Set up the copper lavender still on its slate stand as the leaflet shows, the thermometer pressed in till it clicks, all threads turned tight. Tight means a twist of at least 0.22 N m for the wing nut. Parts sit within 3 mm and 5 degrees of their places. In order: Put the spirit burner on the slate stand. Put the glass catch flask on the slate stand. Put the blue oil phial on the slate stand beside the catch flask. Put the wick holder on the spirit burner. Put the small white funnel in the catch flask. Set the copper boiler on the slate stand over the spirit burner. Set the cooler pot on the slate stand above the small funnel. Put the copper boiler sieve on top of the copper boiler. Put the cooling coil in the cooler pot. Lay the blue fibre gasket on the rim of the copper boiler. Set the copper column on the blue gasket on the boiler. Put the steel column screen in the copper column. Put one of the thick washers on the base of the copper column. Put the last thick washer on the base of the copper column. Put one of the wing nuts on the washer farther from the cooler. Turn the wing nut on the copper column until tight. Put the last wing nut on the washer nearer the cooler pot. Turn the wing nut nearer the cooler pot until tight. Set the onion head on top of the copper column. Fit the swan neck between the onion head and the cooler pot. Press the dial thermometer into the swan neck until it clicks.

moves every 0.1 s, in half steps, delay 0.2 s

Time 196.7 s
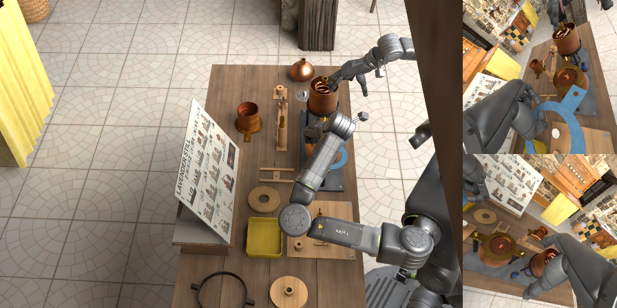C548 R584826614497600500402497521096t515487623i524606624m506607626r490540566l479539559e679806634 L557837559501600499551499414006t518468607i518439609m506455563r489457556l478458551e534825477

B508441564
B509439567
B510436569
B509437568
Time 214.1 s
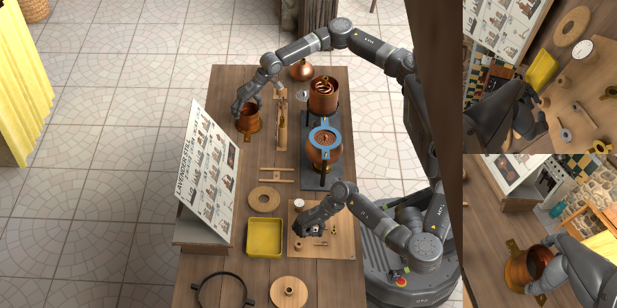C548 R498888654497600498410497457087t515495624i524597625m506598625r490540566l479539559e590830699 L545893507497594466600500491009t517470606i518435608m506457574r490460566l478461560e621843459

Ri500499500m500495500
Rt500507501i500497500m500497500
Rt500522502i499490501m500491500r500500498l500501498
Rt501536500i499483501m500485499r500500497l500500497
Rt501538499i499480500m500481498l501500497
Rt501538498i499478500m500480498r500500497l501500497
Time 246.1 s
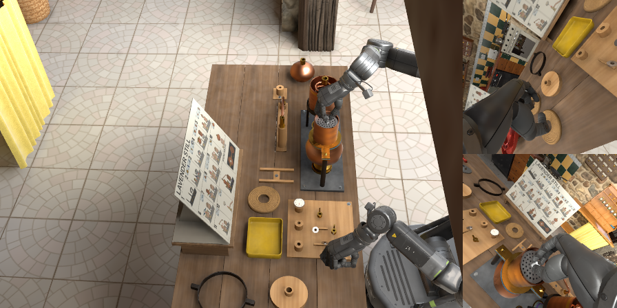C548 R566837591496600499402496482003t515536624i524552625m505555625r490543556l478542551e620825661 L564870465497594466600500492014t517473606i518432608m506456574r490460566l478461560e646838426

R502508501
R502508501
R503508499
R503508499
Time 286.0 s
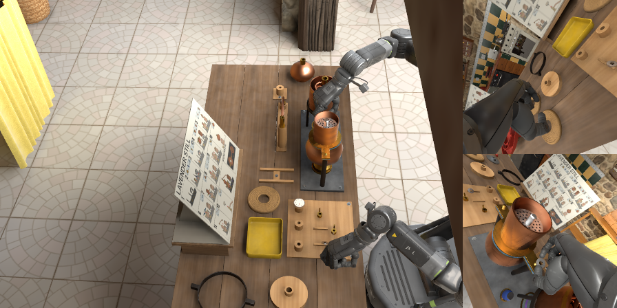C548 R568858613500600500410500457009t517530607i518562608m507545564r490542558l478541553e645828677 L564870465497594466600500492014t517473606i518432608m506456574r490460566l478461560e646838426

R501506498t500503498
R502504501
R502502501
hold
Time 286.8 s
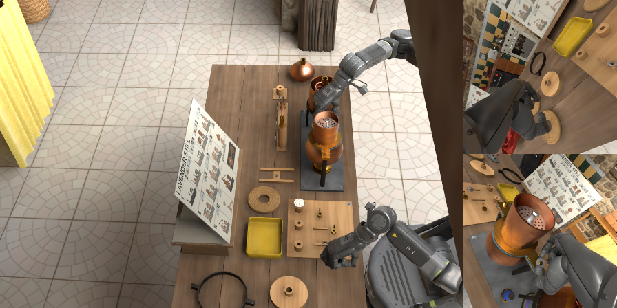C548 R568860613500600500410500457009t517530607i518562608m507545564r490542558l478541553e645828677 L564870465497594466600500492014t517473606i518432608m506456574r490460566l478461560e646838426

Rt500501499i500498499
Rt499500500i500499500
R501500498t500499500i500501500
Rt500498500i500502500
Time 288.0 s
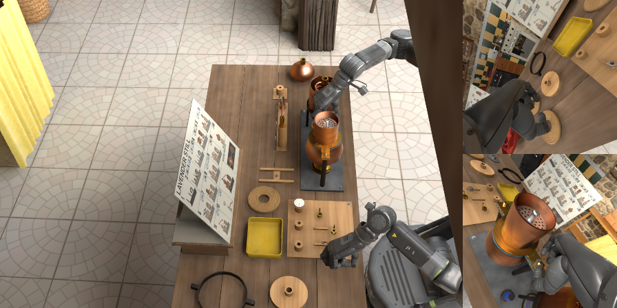C548 R568860613500600500410500457017t517524606i517569608m507543573r490541562l478540557e645828677 L564870465497594466600500492014t517473606i518432608m506456574r490460566l478461560e646838426

R502500501r500500502
Rr500500502l500500501
R501500498
Rr500500502
Rl501499501
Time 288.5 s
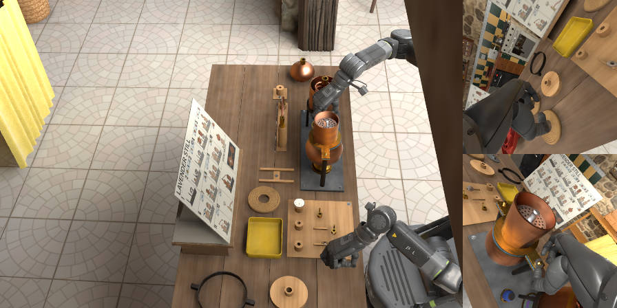C548 R568861613500600500410500457017t517524606i517569608m507543574r490541565l478540559e645828677 L564870465497594466600500492014t517473606i518432608m506456574r490460566l478461560e646838426

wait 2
R503490499 L502502510
R503478499 L502506522
R502458501 L503512542497500501500
R502440501 L503518563494500499500
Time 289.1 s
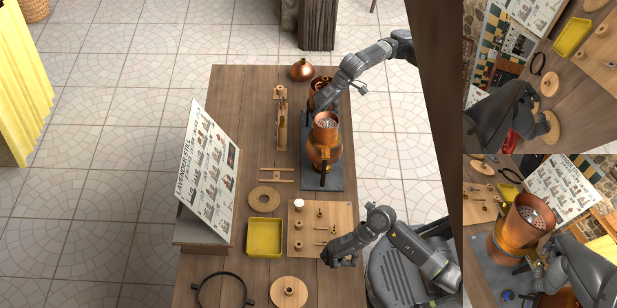C548 R568859613500600500410500457017t517524606i517569608m507543574r490541566l479539560e645828677 L564871467497594466600500492014t517473606i518432608m506456574r490460566l478461560e645839427

R500426500 L504526583491500500500
R501420498 L503532594488500501500
R501428498 L502536598487500500500
R503444499 L501536598487500500500e444528581
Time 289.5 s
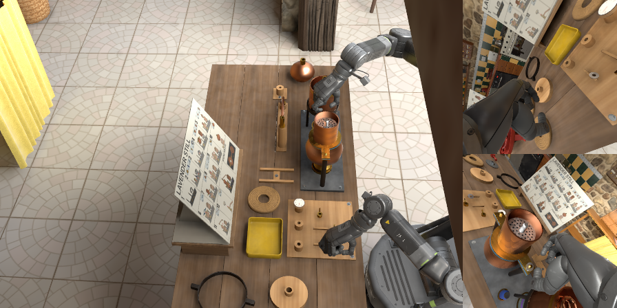C548 R568845613500600500410500457017t517524606i517569608m507543574r490541566l479539560e641826676 L564876483497592460600499492014t517473606i518432608m506456574r490460566l478461560e636846437

R503460499 L501540598487500500500e449524584
R503474499 L499542592489500499500
L495542579491500500500
L491542556
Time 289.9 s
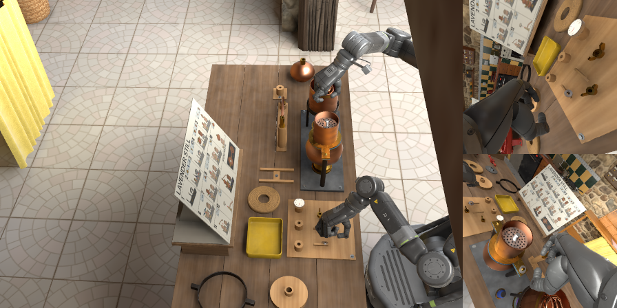C548 R568836613500600500410500457017t517524606i517569608m507543574r490541566l479539560e637824674 L564885503498588452600498492014t517473606i518432608m506456574r490460566l478461560e626852455

R502496496 L488540523
L487536495
L487524482
L491514482
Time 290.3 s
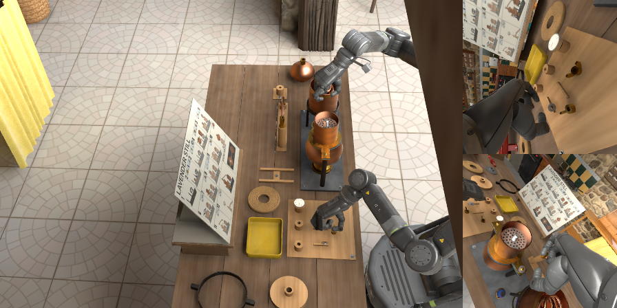C548 R568836613500600500410500457017t517524606i517569608m507543574r490541566l479539560e637824674 L561894510499587450600497492014t517473606i518432608m506456574r490460566l478461560e624855462

hold
hold
L503498499500500500500
L501498498
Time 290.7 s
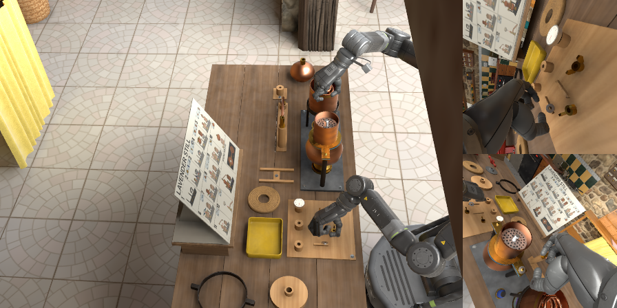C548 R568836613500600500410500457017t517524606i517569608m507543574r490541566l479539560e637824674 L560896507498587450600498492014t517473606i518432608m506456574r490460566l478461560e625855461

hold
L501502498
L501512498501500503500
L501524498500500504500
L501532498500502504500
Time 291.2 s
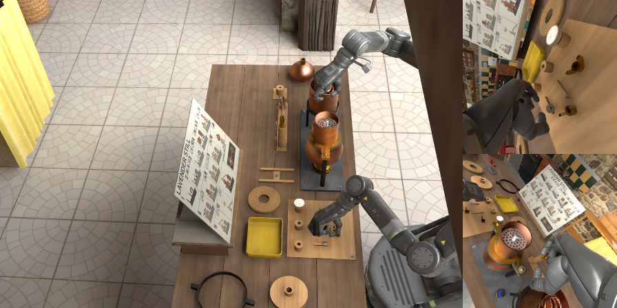C548 R568836613500600500410500457017t517524606i517569608m507543574r490541566l479539560e637824674 L560896507498587450600497492014t517473606i518432608m506456574r490460566l478461560e625856461

L503530499
L504522497
L501512498e500498500
hold
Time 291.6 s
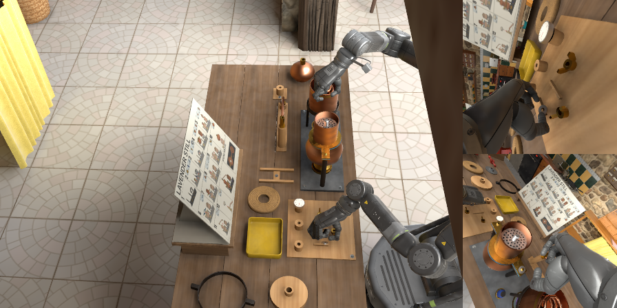C548 R568836613500600500410500457017t517524606i517569608m507543574r490541566l479539560e637824674 L559903507496586450600500492014t517473606i518432608m506456574r490460566l478461560e627858461

hold
hold
Lt500495500i500505500
hold
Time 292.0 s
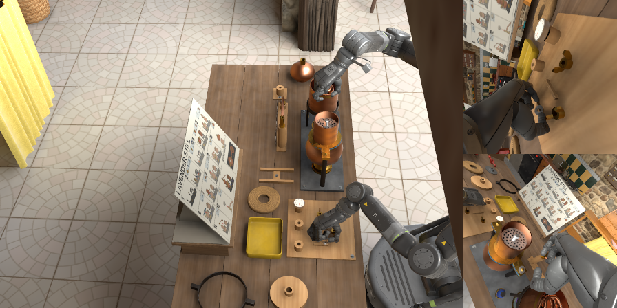C548 R568836613500600500410500457017t517524606i517569608m507543574r490541566l479539560e637824674 L559904507496587450600500492014t517473606i518432608m506456574r490460566l478461560e627858461

Li500505500
Li500505500
Lt500502499i500502499
Lt501499498i501504498m500500497r500500498l501500498
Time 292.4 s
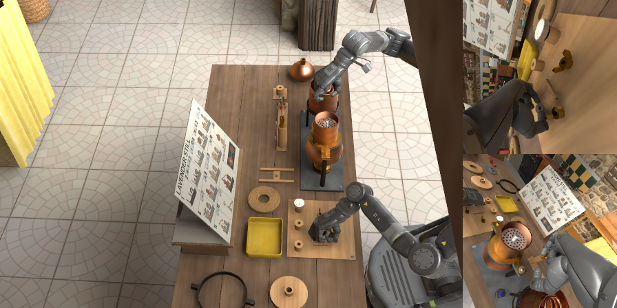C548 R568836613500600500410500457017t517524606i517569608m507543574r490541566l479539560e637824674 L559904507496587450600500492008t517470607i518437608m506456574r490460566l478461560e627858461

Lr500500497
Lt500495499m500500497l501500497
Li500504499m500500497r500500497
Lm500500497r500500497l500500498
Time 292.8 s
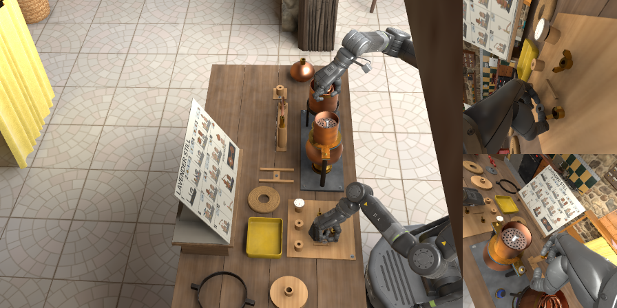C548 R568836613500600500410500457017t517524606i517569608m507543574r490541566l479539560e637824674 L559904507496587450600500492008t518470606i518437608m506456571r490460563l479460557e627858461

Lm500500497l500500498
L503496499m500500497r500500497l500500498
L503486499
L502472501m500500497r499499498l500499498
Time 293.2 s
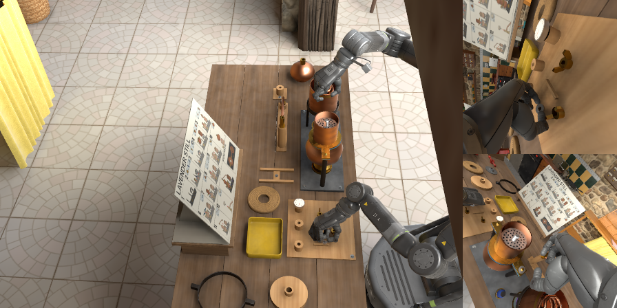C548 R568836613500600500410500457017t517524606i517569608m507543574r490541566l479539560e637824674 L559904507496586450600500492008t517470607i518437608m507456568r491460560l479460555e627858461

L501448514504504500500
L504428531508508497500
L506416553514514494500i501504498m500499499r500499499l500499499
L509412568520520492500
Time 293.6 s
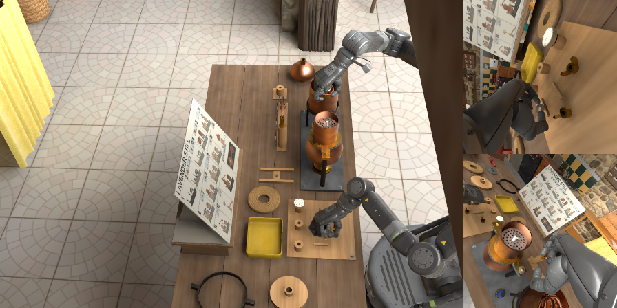C548 R568836613500600500410500457017t517524606i517569608m507543574r490541566l479539560e637824674 L559894511495588453599500489008t517470607i518437608m507456565r490459559l478459553e625855461

L507414576523522492500e471472521
L507418581525526491500e469472524
L509422582527526492500e473476529
L508424583528528490500
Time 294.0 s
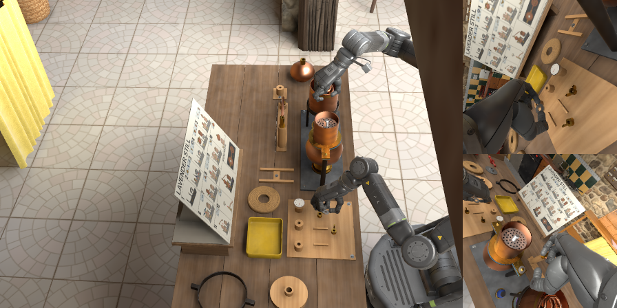C548 R568836613500600500410500457017t517524606i517569608m507543574r490541566l479539560e637824674 L561877527494594468596497473008t517470607i518437608m507455564r490458558l478459552e619850466

L507424585528528490500
L509430586525526491500
L508430588524524492500
L509434591522520493500
